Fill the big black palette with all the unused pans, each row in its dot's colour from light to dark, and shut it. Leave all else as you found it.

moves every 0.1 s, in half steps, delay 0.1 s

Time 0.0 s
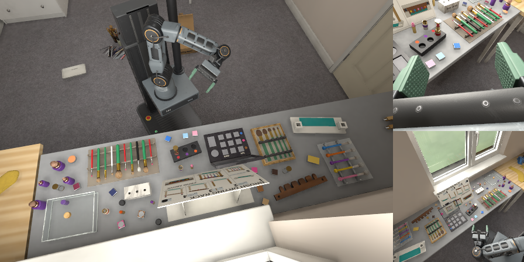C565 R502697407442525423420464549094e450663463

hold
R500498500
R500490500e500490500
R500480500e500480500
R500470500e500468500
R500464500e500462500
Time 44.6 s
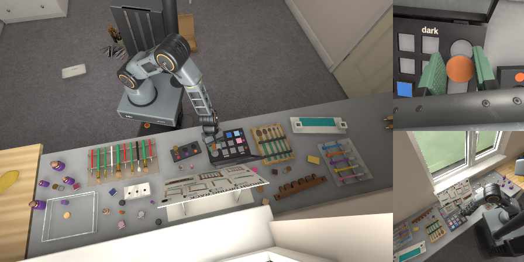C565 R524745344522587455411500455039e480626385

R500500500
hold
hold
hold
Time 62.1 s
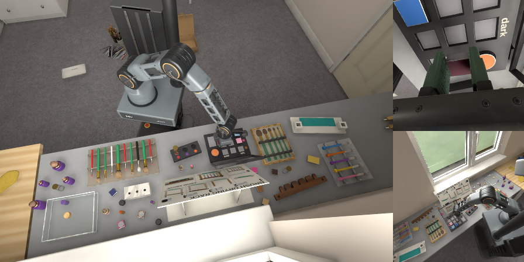C565 R532747354500600500520500402029e484633382

hold
R500500500
R504502500
R514516502
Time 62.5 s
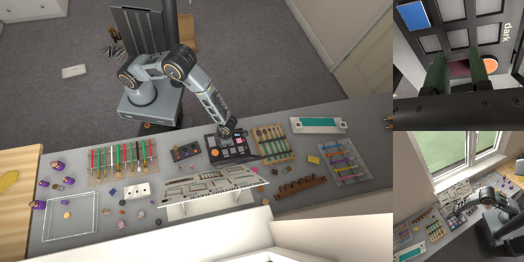C565 R533747354500600500520500402029e484633382

R522528504
R520528504
R512522502
R504518500
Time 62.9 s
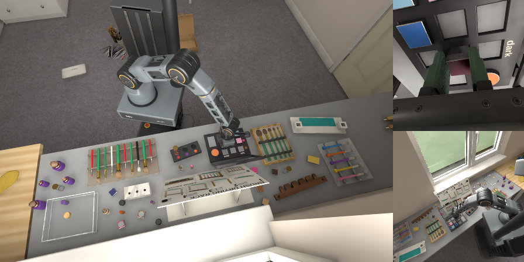C565 R537752355500600500520500402029e488638381

R502518500500500500505
R500510500
R498506500
hold
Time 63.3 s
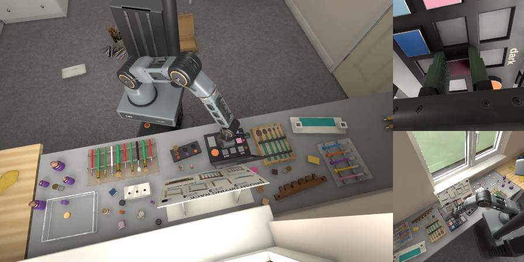C565 R537755355500600500520500402030e489640381

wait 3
R500500500
hold
hold
R496478498500500498500
R492454496
R478430486502500494500
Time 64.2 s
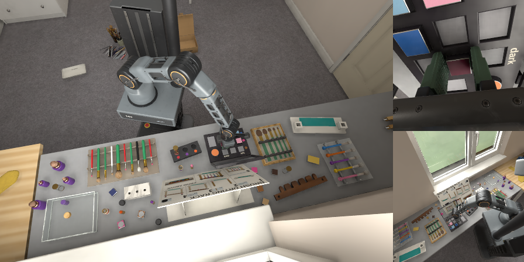C565 R537754355500600500520500402034e488639381

R462420479504502490516
R443420471506504488500
R429428467508506490500
R417446464508510492500
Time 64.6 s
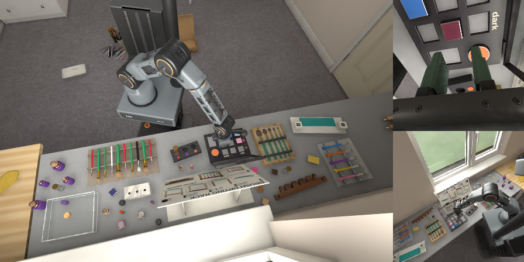C565 R529738350507600502518501402034e477626381

R407460462508514494500
R401474460508518494500
R401484458508520494500
R401490458508522494500
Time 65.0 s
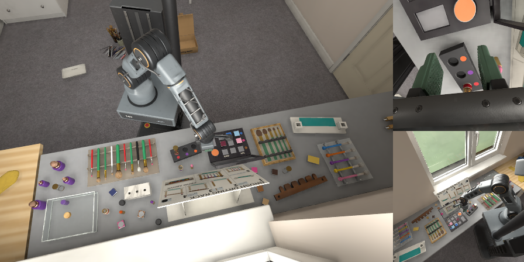C565 R510729343513599507509506401050e463617379

R401492458508522494500
R399494456506524494500
R399496454504524494500
R399498456502526492500
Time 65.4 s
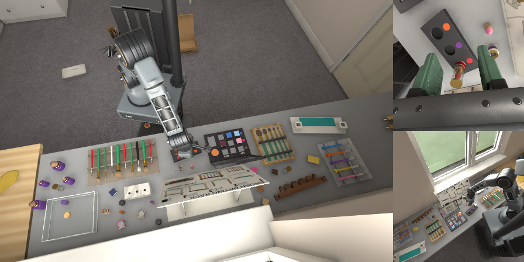C565 R489727334520597510493511401050e451613376

R401500456500526492500
R401502454500528492500
R401506452498526490500
R401508454496526490500
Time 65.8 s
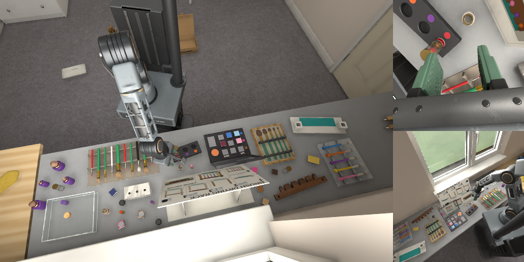C565 R468726324528596506474513404050e440612373

R399510454496526492500
R399510452494526492500
R401512450492524492500
R401512450490522494500
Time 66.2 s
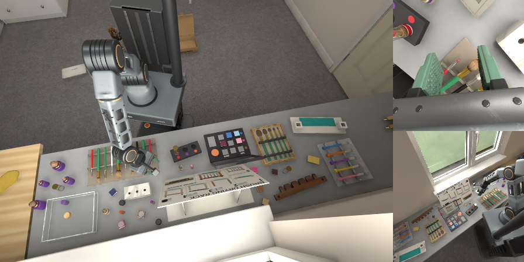C565 R446728315535593497458513410050e429614368

R401514452488520494500
R399516452488520496500
R399518454488520496500
R401524458486518498500
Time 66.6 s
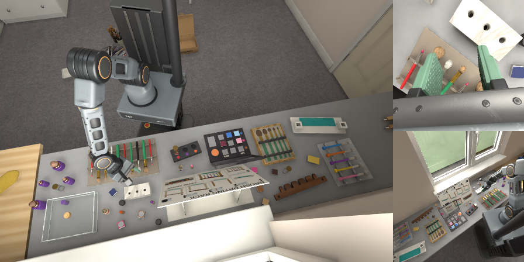C565 R425731305538591484445508417050e418619363

R401530462486516498500
R407536470488514498500
R418538478490512498500
R438534485492510500500
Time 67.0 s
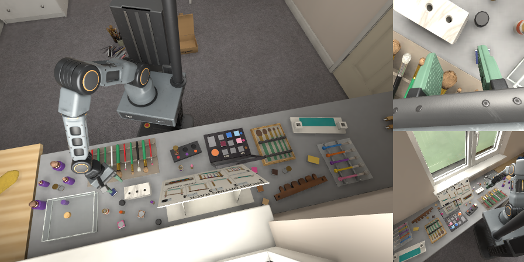C565 R404737297538588471435503424050e406626359

R460526493496506500500
R480514496
hold
R500500500
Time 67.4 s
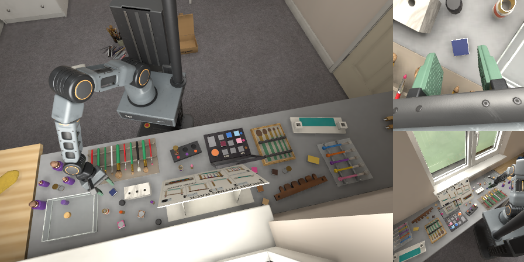C565 R395743295537587466432500427050e400631357

hold
R502504500
R510520494500502500500
R518540486
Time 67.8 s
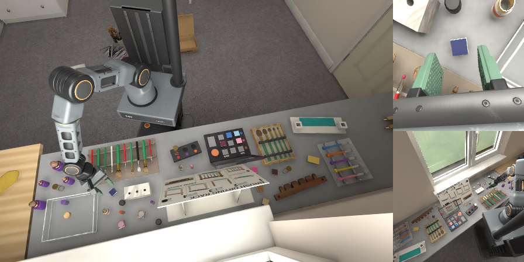C565 R395743295537587466432500427050e400632356

R520546484
R518540486500500500497
R514532488
R512526492
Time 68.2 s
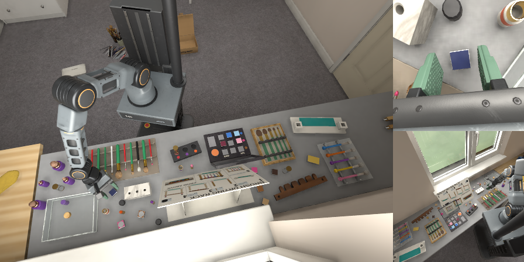C565 R398752292536587466431500427050e401638352

R506516494498502500497
R502504498498502500497
R500500500500500500497
R500500500500498500497
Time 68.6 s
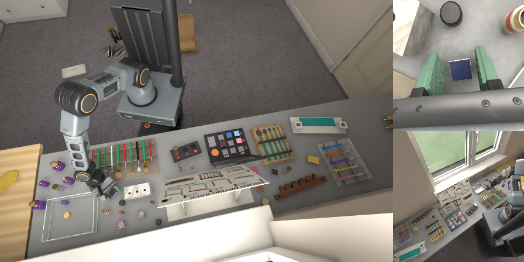C565 R400755291536587465431500428043e401640350

R500500500500500500497
R500498500500500500497
R500498500500500500497
R500500500500500500497
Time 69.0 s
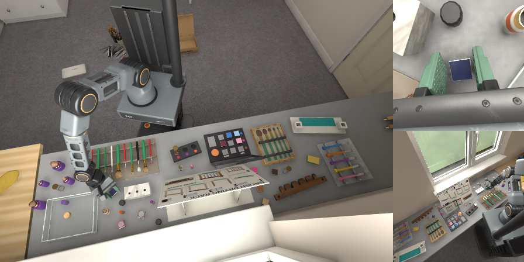C565 R400755291536587465431500428038e401640350

R500500500500500500497
R500500502500500500497
R500500500500500500497
R498500500500500500497
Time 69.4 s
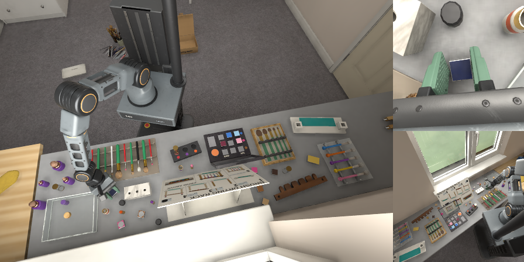C565 R400755291536587465431500428032e401640350

R500500500500500500497
R500490500500500500497
R500470500498502500497
R504444502496502502497
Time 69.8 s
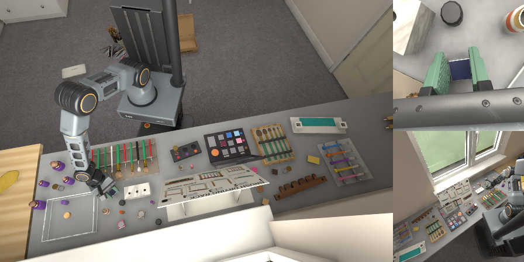C565 R400755291536587465431500428029e401640350

R512418506492504502500
R532412511490502502497
R556420521492498502500
R579438531496494500500
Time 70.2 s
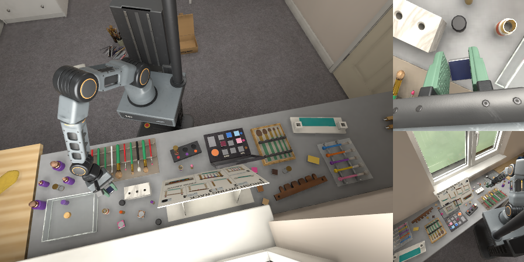C565 R403740292534585460429495429029e406628357

R593458536500490498500
R601472540502486498500
R603482540502484498500
R605486542502482498500
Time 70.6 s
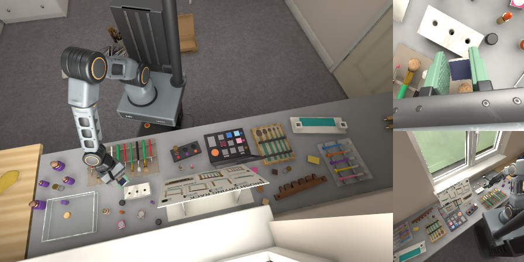C565 R421729299537585461434494425029e416617365

R603488542502480498500
R603488542502478498500
R603490544502478498500
R601492546500478498500
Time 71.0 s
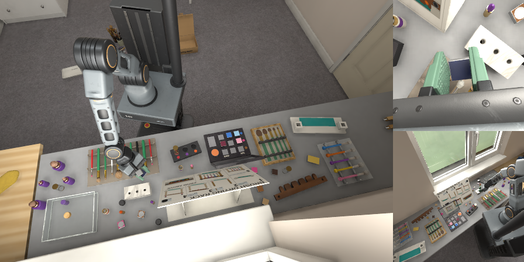C565 R443726308542585468445496416029e426613370

R601492548500478498500
R601494550500476498500
R599498550500476498500
R599502552502476498500
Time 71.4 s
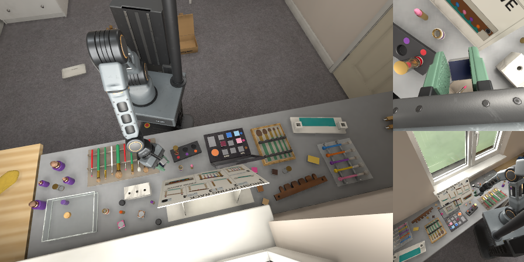C565 R465725318547584475460496409029e435611375

R597504554502476500500
R595508558502474500500
R593514562502474500500
R589520564502474500500
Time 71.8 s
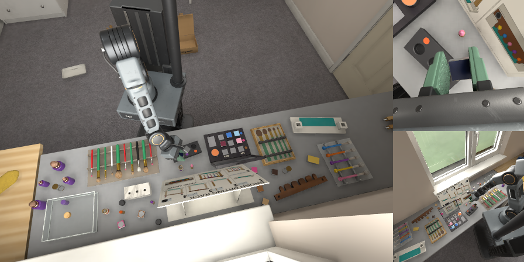C565 R486726330551585485477497403029e444611377

R587524566504476500500
R585528566504476502500
R583530568502476502500
R583534566502476502500
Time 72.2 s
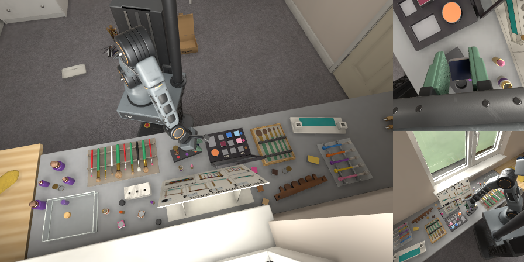C565 R504731343552586496494499400029e454613378

R583536564502476502500
R579540561502478502500
R573542557502482500500
R561538547500486500500
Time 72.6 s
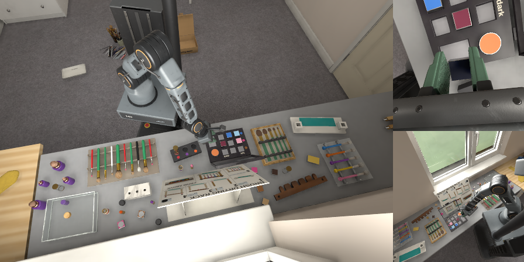C565 R522738357550587505511500401029e467619380

R547530533500490500500
R528520519500494500500
hold
R504502500
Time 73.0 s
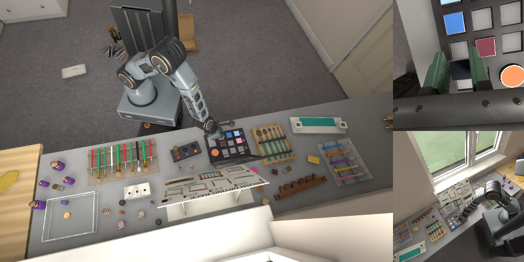C565 R532745365549587509519500402029e476625381

hold
hold
R512512502
R524526506
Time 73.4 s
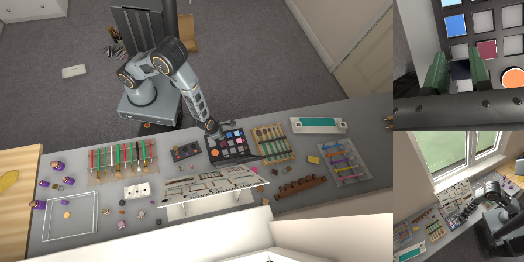C565 R532745365549587510519500402029e477625381

R522530506
R514524504
R506518500
R502516500500500500505
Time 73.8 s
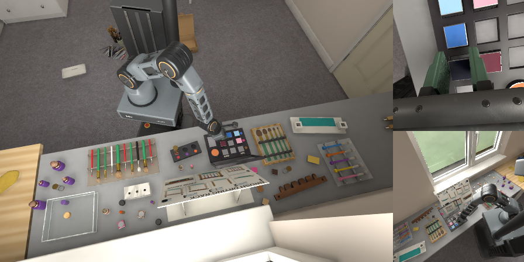C565 R536751366549587510519500402029e481630380

R500512500
hold
R500504500
hold
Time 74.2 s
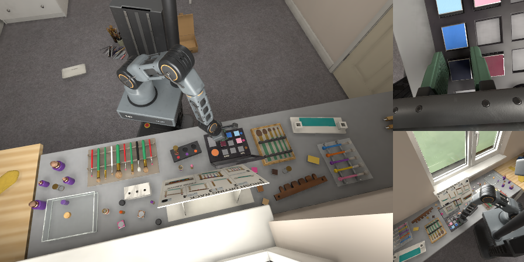C565 R537753366549587510519500402034e483632380

hold
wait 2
R500478500500498498500
R498452506500494496524
R493428528500486496500
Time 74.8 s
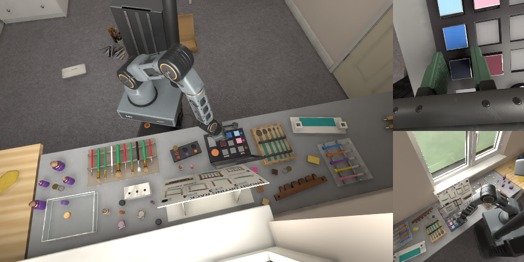C565 R537750366549586510520500402034e482631380

R487420554500478496500
R481428578502472498500
R476440594502468500500
R474448601502464502500
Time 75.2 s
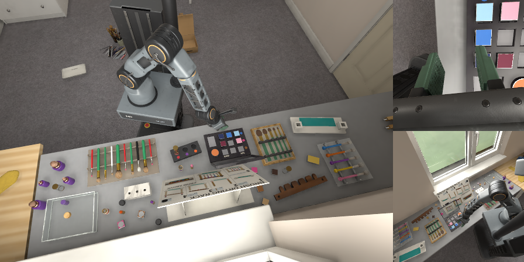C565 R533735378549585519536500407050e473620388

R472450603502462502500
R472452603500462502500
R472454601500462502500
R474456595498462500500
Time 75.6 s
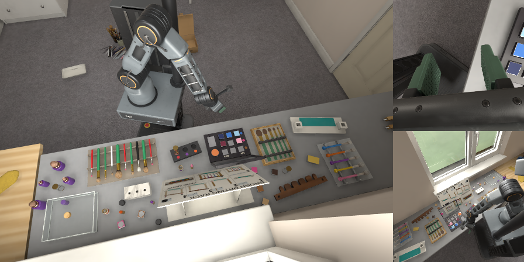C565 R528724400541586531560500420058e465611399

R478462582498466500500
R483470562498472500500
R489480540500480500500
R494490520
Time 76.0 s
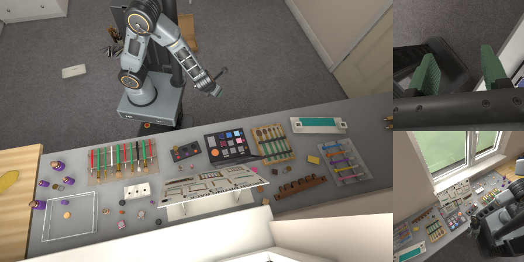C565 R524717415534586537576498435058e457606406

hold
hold
hold
B500500498
B500500493
